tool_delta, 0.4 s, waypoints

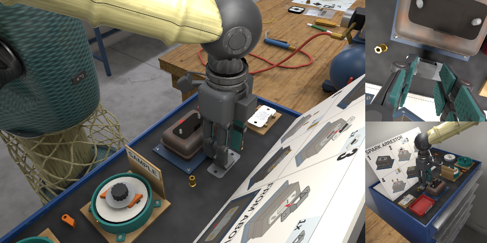R 57 386 358, 1 100 0, 67 -1 74, 36. Camera 438, -4 67 74, 100 5 0

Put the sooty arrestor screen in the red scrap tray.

R522500454500500561478
